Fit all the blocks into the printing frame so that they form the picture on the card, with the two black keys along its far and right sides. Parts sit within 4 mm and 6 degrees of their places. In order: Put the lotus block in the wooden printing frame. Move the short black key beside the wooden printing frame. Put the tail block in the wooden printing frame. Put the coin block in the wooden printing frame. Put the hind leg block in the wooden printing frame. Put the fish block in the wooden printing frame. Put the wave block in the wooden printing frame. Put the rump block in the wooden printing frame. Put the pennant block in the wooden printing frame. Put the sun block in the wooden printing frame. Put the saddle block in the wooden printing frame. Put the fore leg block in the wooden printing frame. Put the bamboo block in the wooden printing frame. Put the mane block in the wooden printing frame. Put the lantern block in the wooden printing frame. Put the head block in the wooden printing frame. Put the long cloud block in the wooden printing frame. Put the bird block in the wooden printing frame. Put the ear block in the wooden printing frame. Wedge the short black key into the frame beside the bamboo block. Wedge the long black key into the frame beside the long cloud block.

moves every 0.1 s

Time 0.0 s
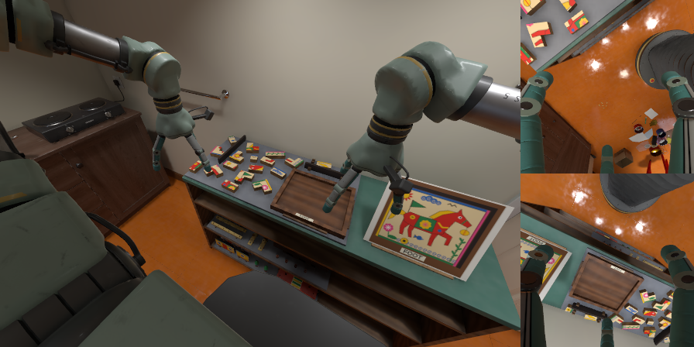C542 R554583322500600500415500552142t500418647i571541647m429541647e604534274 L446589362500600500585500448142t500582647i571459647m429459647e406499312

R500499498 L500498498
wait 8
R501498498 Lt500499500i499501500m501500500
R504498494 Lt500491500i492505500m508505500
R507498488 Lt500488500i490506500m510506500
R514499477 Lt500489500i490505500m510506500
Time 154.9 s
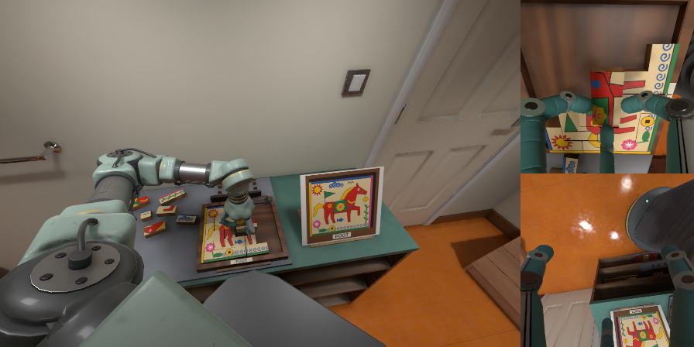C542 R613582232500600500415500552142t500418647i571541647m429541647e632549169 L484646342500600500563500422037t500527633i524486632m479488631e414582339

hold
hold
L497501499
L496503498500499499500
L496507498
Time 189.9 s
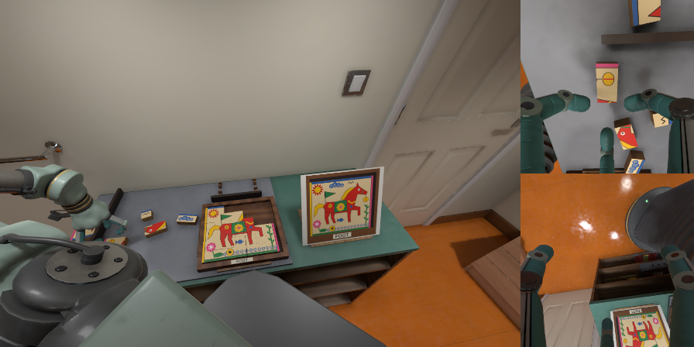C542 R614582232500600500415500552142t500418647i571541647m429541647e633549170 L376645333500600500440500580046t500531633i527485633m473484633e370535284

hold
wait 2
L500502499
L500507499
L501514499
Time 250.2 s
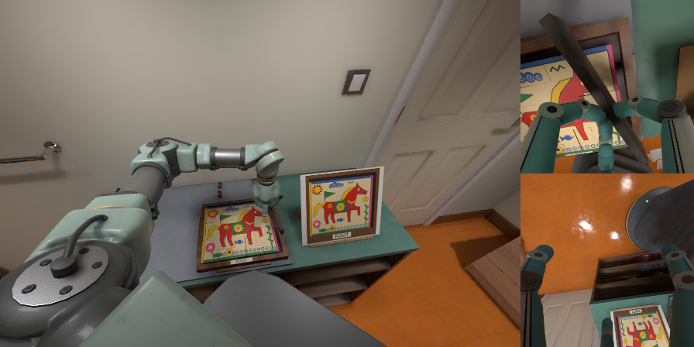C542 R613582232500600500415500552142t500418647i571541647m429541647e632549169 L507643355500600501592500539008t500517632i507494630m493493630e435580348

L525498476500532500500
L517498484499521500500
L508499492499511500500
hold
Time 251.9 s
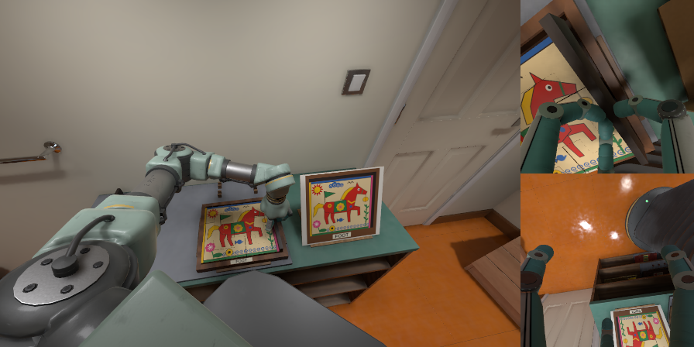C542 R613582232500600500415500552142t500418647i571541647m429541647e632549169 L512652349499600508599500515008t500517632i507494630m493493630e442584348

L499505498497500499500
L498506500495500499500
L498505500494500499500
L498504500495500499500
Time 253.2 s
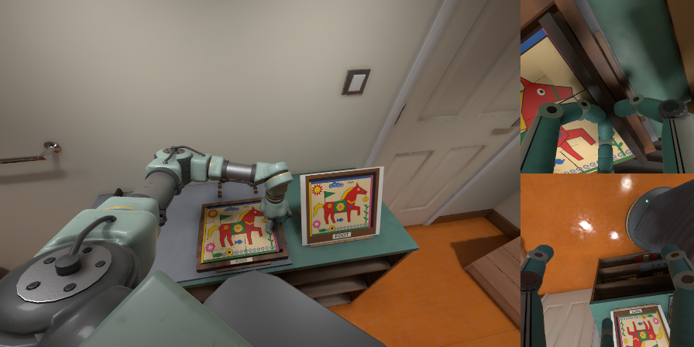C542 R613582232500600500415500552142t500418647i571541647m429541647e632549169 L512654349500600500599500516010t500518633i507493630m492493630e442585348

L498482500t500500499i500500499m500500499
L492478500t500504500i506497501m494497501
L483478501t500511502i514494502m487494502e484490500
L468481502t500508501i514494502m486494502
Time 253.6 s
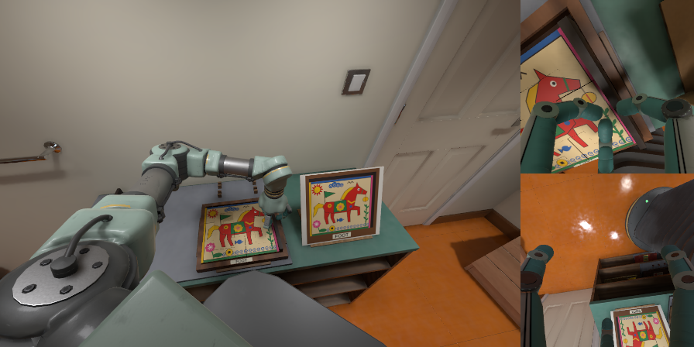C542 R613582232500600500415500552142t500418647i571541647m429541647e632549169 L510648349500600500599500516022t500523633i513490631m487490631e439581348

L452487503i510496501m490496502
L437493504i505498501
L427497505m498500501
L422499505
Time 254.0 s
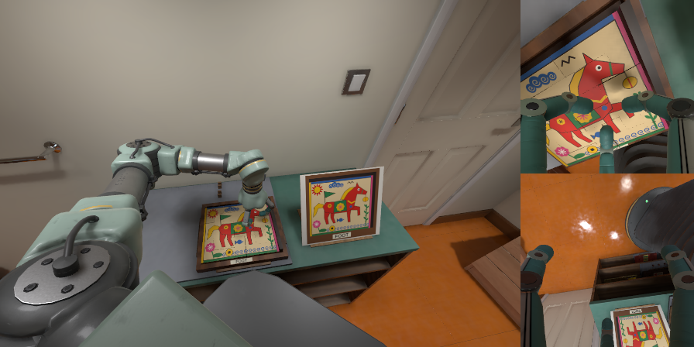C542 R613582232500600500415500552142t500418647i571541647m429541647e632549169 L491645350500600500599500516039t500528633i523486632m477486632e421577344

L421499505i501500500m499500500
L421499505
L421499505
L421499505
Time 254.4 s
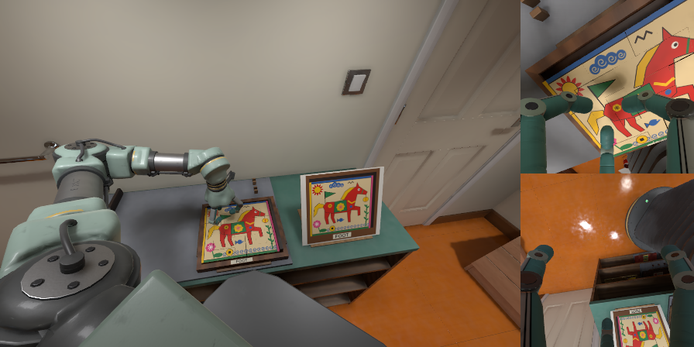C542 R613582232500600500415500552142t500418647i571541647m429541647e633549169 L464645353500600500599500516039t500528633i524486633m476486632e398570332

L421499504
L422499505
L422499505
L422499505
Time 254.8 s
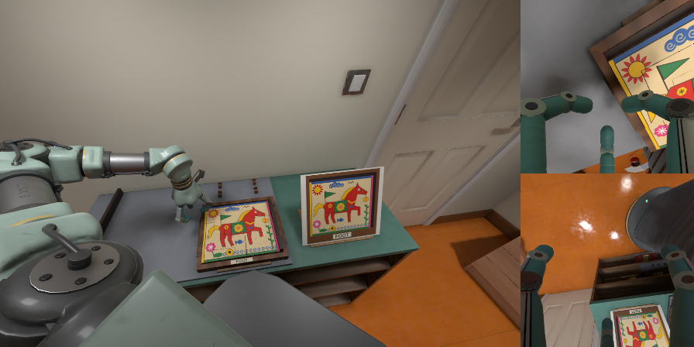C542 R613582232500600500415500552142t500418647i571541647m429541647e633549170 L437645355500600500599500516039t500528633i524486633m476486632e383561317

L421499504
L421498504
L421498504
L422498505e488486476
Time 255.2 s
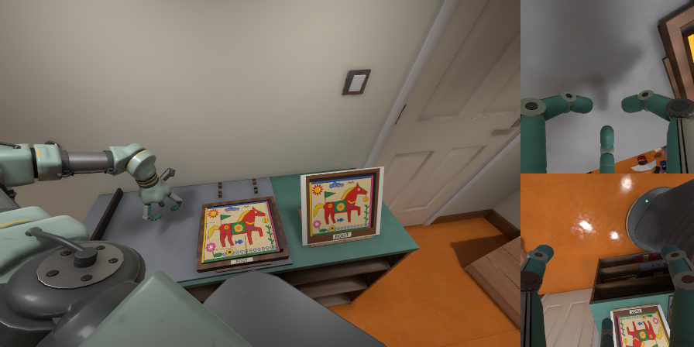C542 R614582232500600500415500552142t500418647i571541647m429541647e633549170 L410645356500600500599500516039t500528633i524486633m476486632e376552305

L422499505500500500500
L422499505
L421499505
L422499504
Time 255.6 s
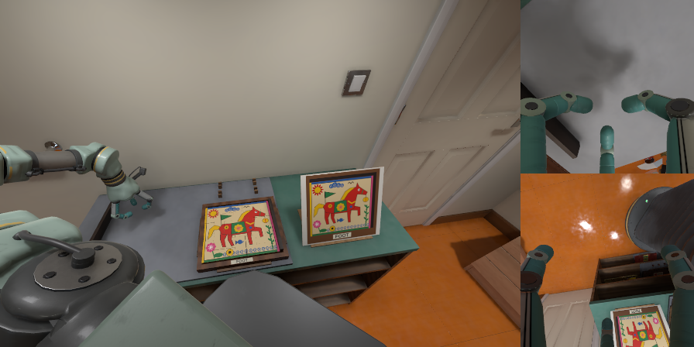C542 R614582232500600500415500552142t500418647i571541647m429541647e633549170 L383645358501600500599499516039t500528633i524486633m476486632e373549300

L423498504
L429498504
L437498503
L453499502
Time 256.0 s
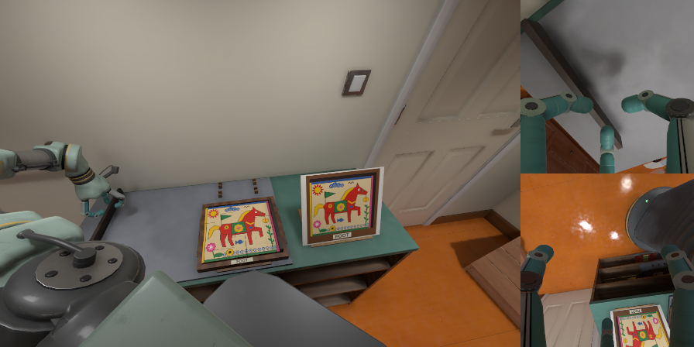C542 R614582232500600500415500552142t500418647i571541647m429541647e633549170 L358645360501600500599499516039t500528633i524486633m476486632e374551302

L468498502
L484499501
hold
hold
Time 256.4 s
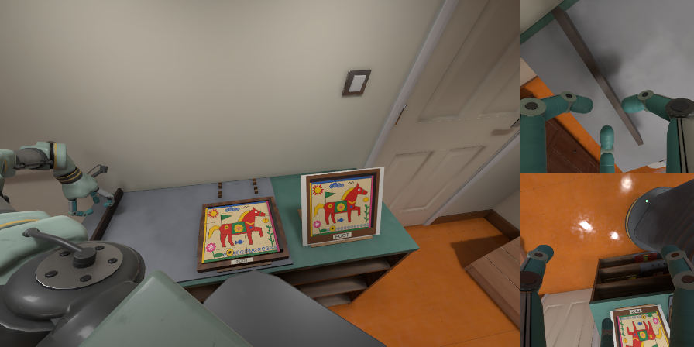C542 R614582232500600500415500552142t500418647i571541647m429541647e633549170 L350645361501600500599500516039t500528633i524486633m476486632e375553304

hold
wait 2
L501498498
hold
hold
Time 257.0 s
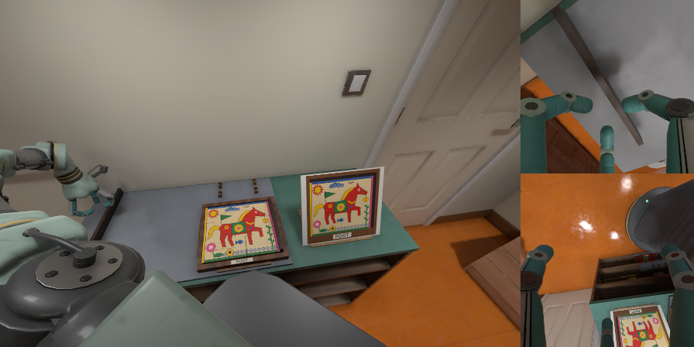C542 R614582232500600500415500552142t500418647i571541647m429541647e633549170 L350645361500600500599500516039t500528633i524486633m476486632e375553304

L501498499
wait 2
L500502499
L500506499
L500512498
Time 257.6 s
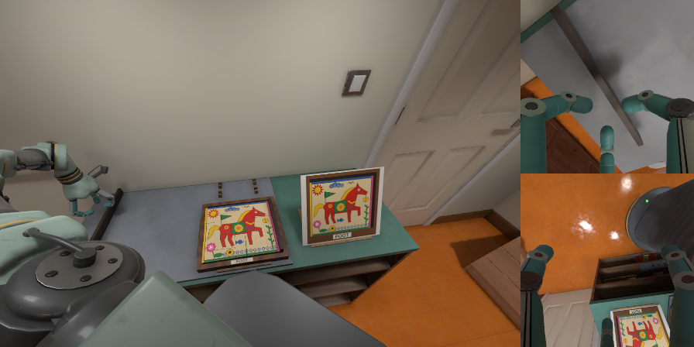C542 R614582232500600500415500552142t500418647i571541647m429541647e633549170 L350646361500600500599500516039t500528633i524486633m476486632e376554304

L501516498
L500519498
L500519499
L500517499
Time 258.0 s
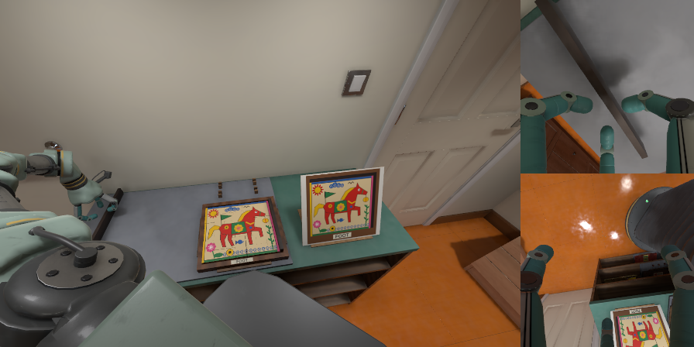C542 R614582232500600500415500552142t500418647i571541647m429541647e633549170 L350653361500600500599500516039t500528633i524486633m476486632e377557307

L500513499
L500509499
L500505499
L500502499
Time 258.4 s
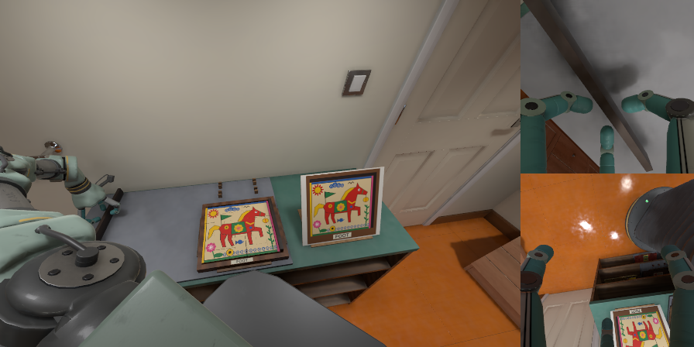C542 R614582232500600500415500552142t500418647i571541647m429541647e633549170 L350657361500600500599500516039t500528633i524486633m476486632e378559309

hold
hold
Lt500495499i497502500m503502500
Lt500487499i490506500m510506500
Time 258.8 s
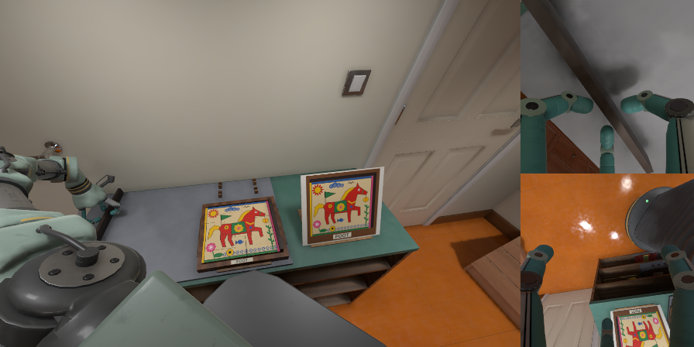C542 R614582232500600500415500552142t500418647i571541647m429541647e633549170 L350657361500600500599500516036t500525633i523487633m477487632e378559310

Lt500488500i490506500m510506500
Lt500491500i490506500m510506500
Lt500497500i495503500m505503500
Lt500503500i499501500
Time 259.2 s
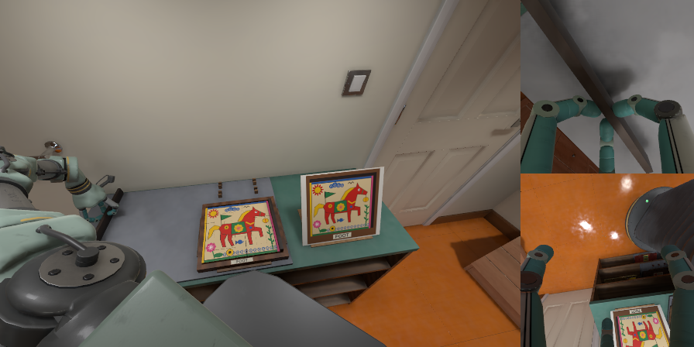C542 R614582232500600500415500552142t500418647i571541647m429541647e633549170 L350657361500600500599500516015t500516633i513492633m487492633e378559310

Lt500500498i497503497m503503497
Lt500496496i493505494m506505494
Lt500493495i490506492m509506492
Li493505494m507505494
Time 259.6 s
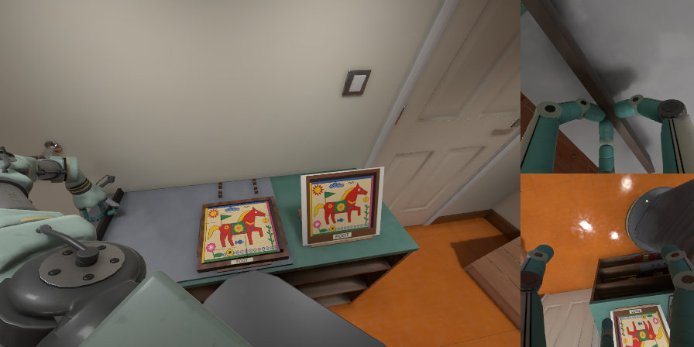C542 R614582232500600500415500552142t500418647i571541647m429541647e633549170 L350658361500600500599500516009t500517632i508493629m492493629e379559310

Lt500491496i495505497m506505497
hold
Lt500492496i495505496m506506496
Li494506495m506506495
hold
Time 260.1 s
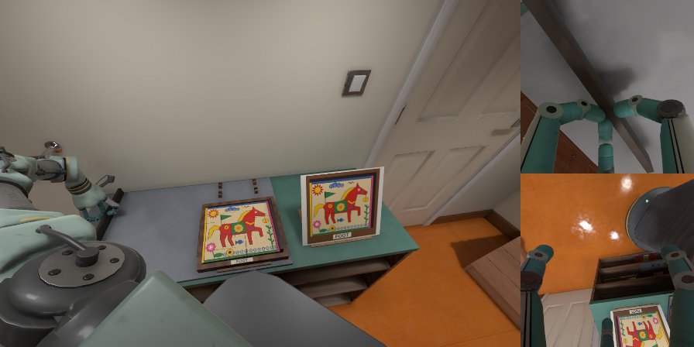C542 R614582232500600500415500552142t500418647i571541647m429541647e633549170 L350657361500600500599500516008t500516632i507493630m493493630e378559310

L500495499
L500491499
L500481499
L500473498
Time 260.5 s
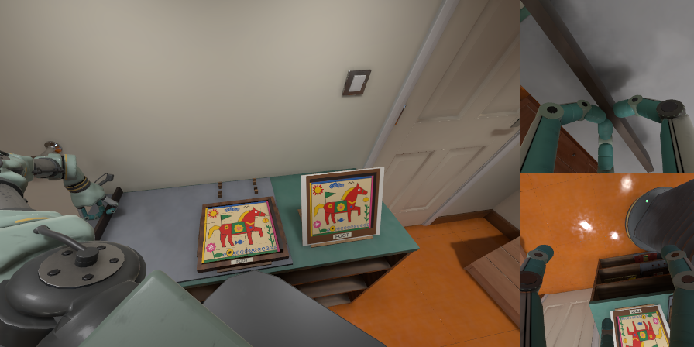C542 R614582232500600500415500552142t500418647i571541647m429541647e633549170 L350654361500600500599500515008t500516632i506493630m493493630e378558308

L500467498e490487484
L502468498e492488484
L508474500500498500500e493492485
L516481501500495500500e496491491
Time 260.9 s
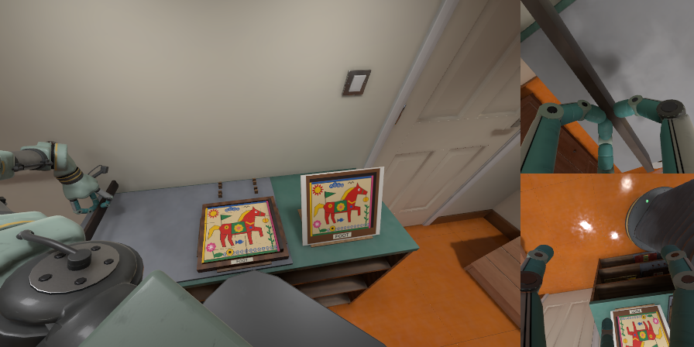C542 R614582232500600500415500552142t500418647i571541647m429541647e633549170 L351644361500600500599500517007t500516632i506493630m493493630e375553303

L533489503500489500500e497490491
L549495503500483500500e498490494
L567497505500477500500e499494497
L576498505500473499500
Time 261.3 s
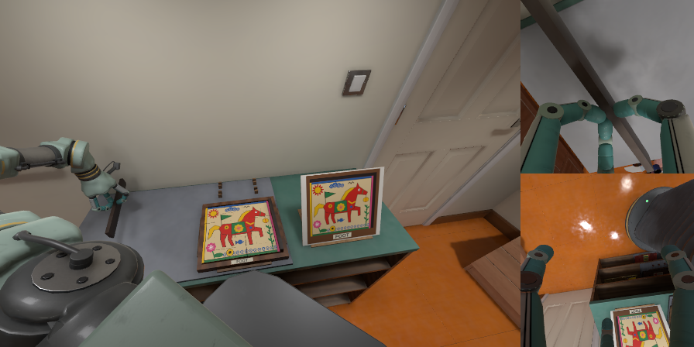C542 R614582232500600500415500552142t500418647i571541647m429541647e633549170 L368643362500600500593500536007t500516632i506493630m493493630e374550301

L582498506500471499500
L583498506500471499500
L583498507500471500500
L583498507500470500500
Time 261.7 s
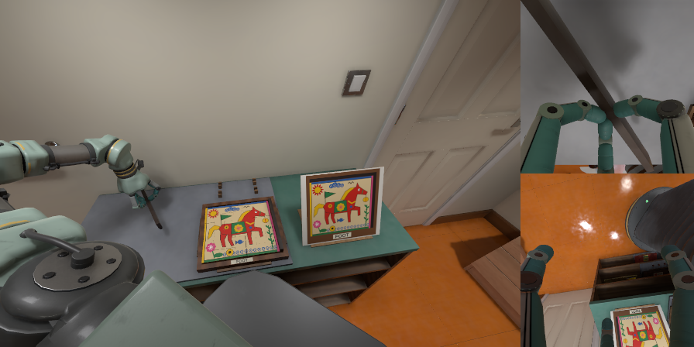C542 R614582232500600500415500552142t500418647i571541647m429541647e633549170 L397643365500600500576500565007t500516632i506493630m493493630e375552304

L583498507500470500500
L583498507500470499500
L583498507500471499500
L583498507500471499500
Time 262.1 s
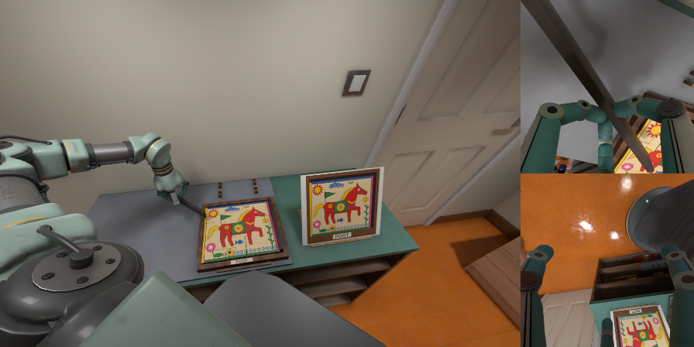C542 R614582232500600500415500552142t500418647i571541647m429541647e633549170 L425643368500600500548500587007t500516632i506493630m493493630e382559315

L583498507500471500500
L583498506500470500500e542525543
L583498506500470500500
L582498506500471500500
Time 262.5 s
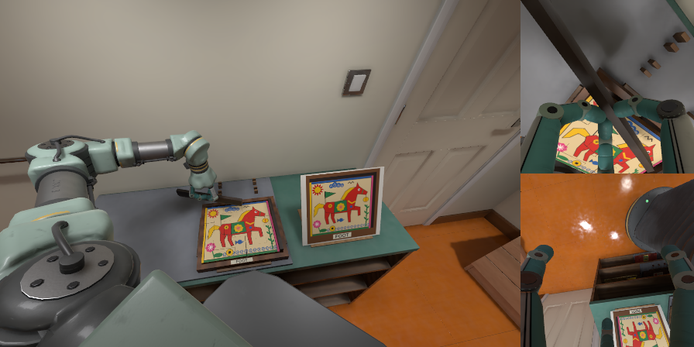C542 R613582232500600500415500552142t500418647i571541647m429541647e633549169 L454643370500600500515500599007t500516632i506493630m493493630e395567329

L576498506500474500500
L567498505501477500500
L549498504501482500500
L532498502501488500500
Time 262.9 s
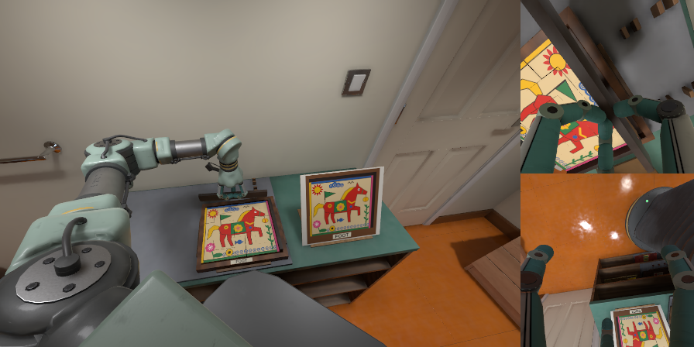C542 R613582232500600500415500552142t500418647i571541647m429541647e632549169 L476642372500600500489500599007t500516632i506493630m493493630e412574340

L516498500500493499500
hold
hold
hold
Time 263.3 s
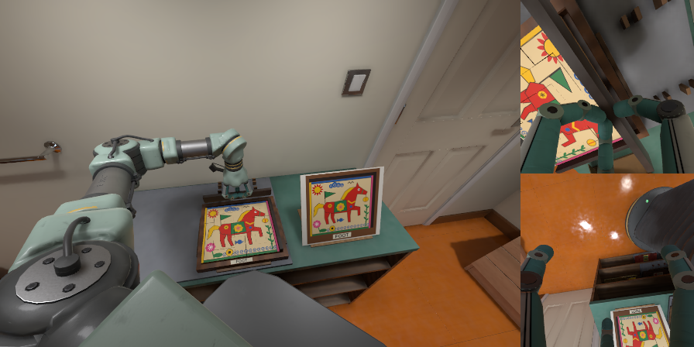C542 R613582232500600500415500552142t500418647i571541647m429541647e632549169 L479642372501600500485500599007t500516632i506493630m493493630e415575342

L499499500
L499500500
L499504500500501499500
L500508499501501497500
L500510499501501495500
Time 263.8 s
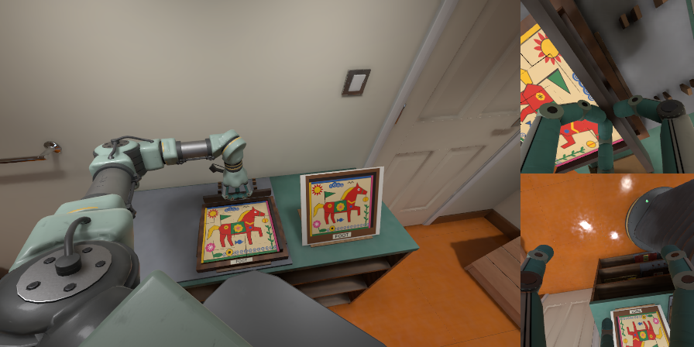C542 R613582232500600500415500552142t500418647i571541647m429541647e632549169 L478644372502600500486500599007t500516632i506493630m493493630e415576341

L499511499501500495500
L499511499
L498512499500500498500
L499511499
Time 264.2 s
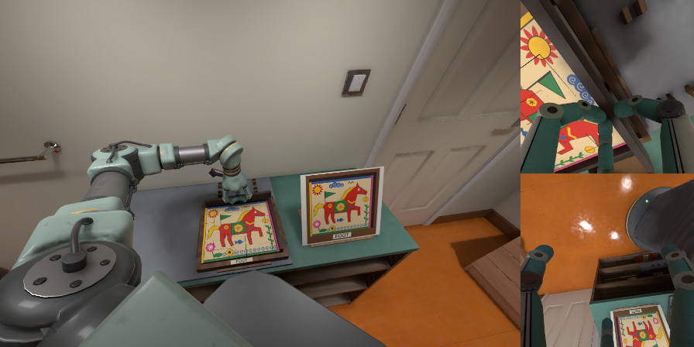C542 R613582232500600500415500552142t500418647i571541647m429541647e632549169 L479648372506600501486500599007t500516632i506493630m493493630e413578340

L497510499
L497508498
L496506498
L497505498500500502500
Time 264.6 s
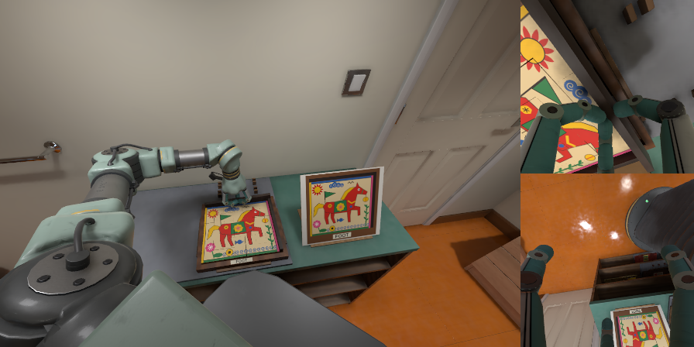C542 R613582232500600500415500552142t500418647i571541647m429541647e632549169 L478652372507600501486500599007t500516632i506493630m493493630e413580339

L499504499500500503500
L500504499500500504500
L501504499500500504500
L501504499500500504500
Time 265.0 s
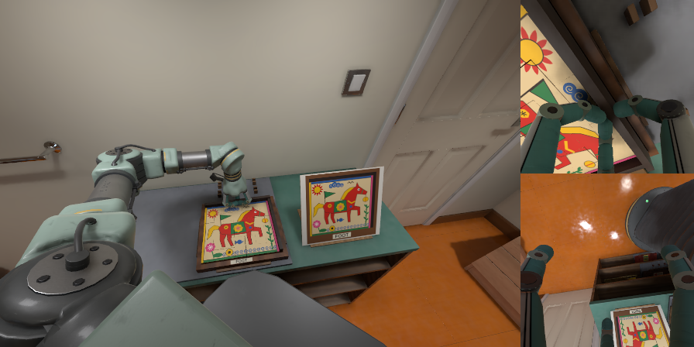C542 R613582232500600500415500552142t500418647i571541647m429541647e632549169 L478654372503600501486500599007t500516632i506493630m493493630e414580340

L501503499
hold
L500499499500500501500
hold
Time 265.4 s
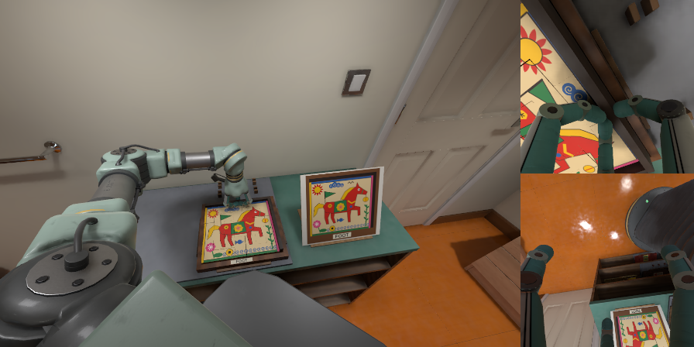C542 R613582232500600500415500552142t500418647i571541647m429541647e632549169 L478655372500600501486499599007t500516632i506493630m493493630e416581341

hold
hold
L500500499499500499500t500496498i498503498m502503498
L500499499t500500499i499500500m501500500
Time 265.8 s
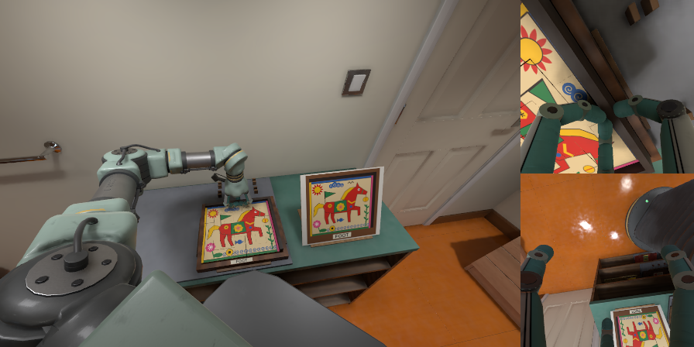C542 R613582232500600500415500552142t500418647i571541647m429541647e632549169 L478655372500600500486500599008t500517632i506493630m493493630e417581341

L499497499t500502500i501499500m499499500
L499493499t500503500i503499500m497499500
L499486499t500504500i504498500m496498500
L500479500t500499500i501500500m499500500
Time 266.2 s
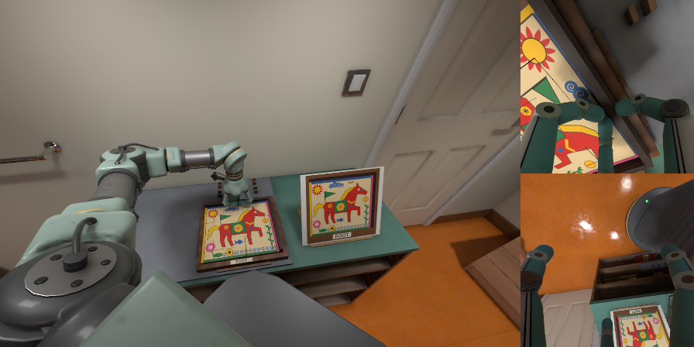C542 R613582232500600500415500552142t500418647i571541647m429541647e632549169 L478653372500600500486501599013t500520633i509492630m491492630e416580341

L500472500t500507500i510496501m490496501
L499467499t500513502i517492503m483492503
L499466499t500517508i524488513m476488513
L499470499t500520513i519491513m482491513
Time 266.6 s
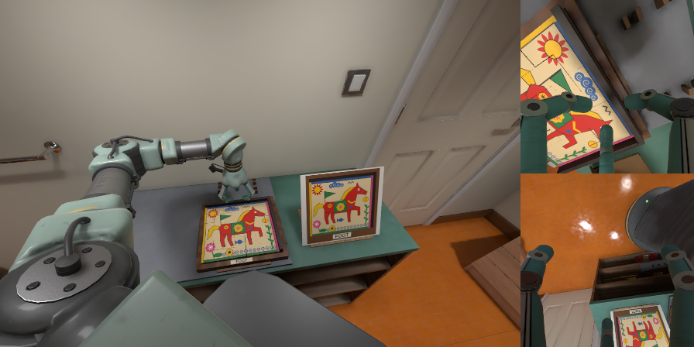C542 R613582232500600500415500552142t500418647i571541647m429541647e632549169 L478642372500600500486500599051t500535638i528483638m472483639e415575341

L500481499t500513511i512494510m488494510
Li508496506m493496505
L499497500
hold
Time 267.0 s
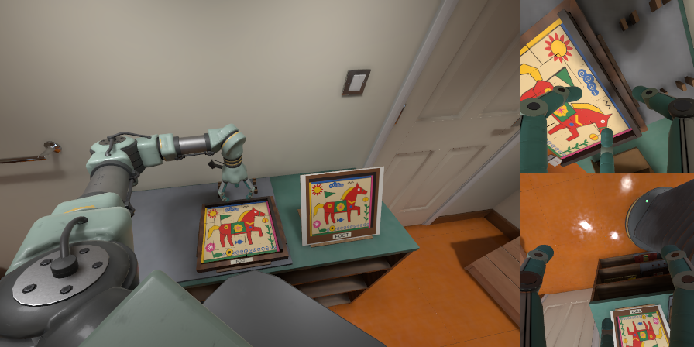C542 R613582232500600500415500552142t500418647i571541647m429541647e632549169 L478638372500600500486500599073t500545647i539477647m462477646e414573342

hold
hold
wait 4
L493495498t500508500i506497500m493497500
L485489497
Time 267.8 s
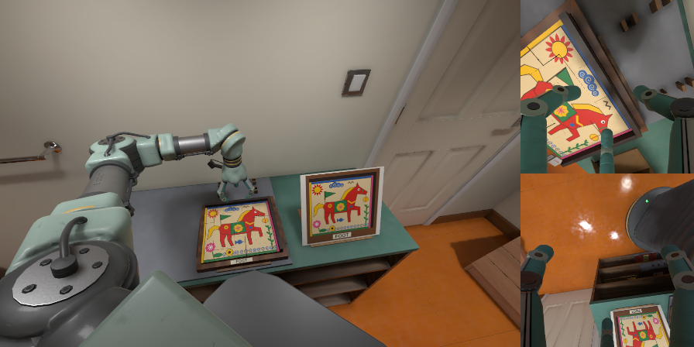C542 R613582232500600500415500552142t500418647i571541647m429541647e632549169 L477638372500600500486501599080t500549647i541476647m459476647e414573342

L470478495t500506500m494497500
L457470492
L443464490
L434464488
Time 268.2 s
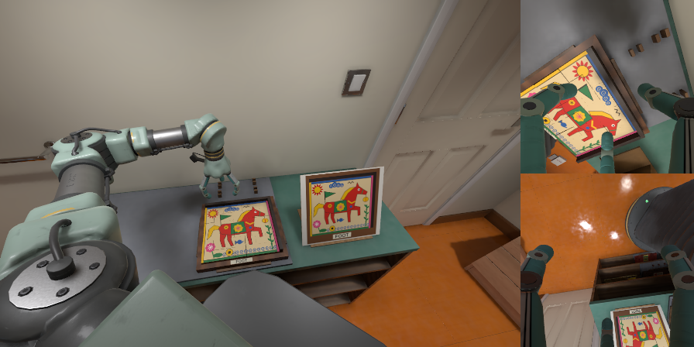C542 R613582232500600500415500552142t500418647i571541647m429541647e632549169 L462628369500600500486500599088t500552647i545474647m455474647e403567336

L430470487500500501500
L430479487
L435488488
L443495490
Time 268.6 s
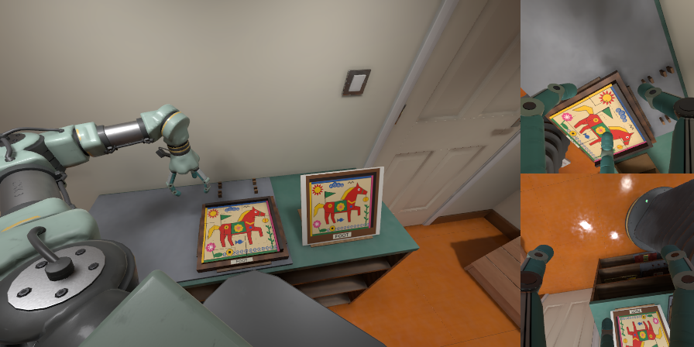C542 R613582232500600500415500552142t500418647i571541647m429541647e633549170 L439621366500600500486500599088t500552647i545474647m455474647e387559322

L457498493
L471499495
L485499497
hold
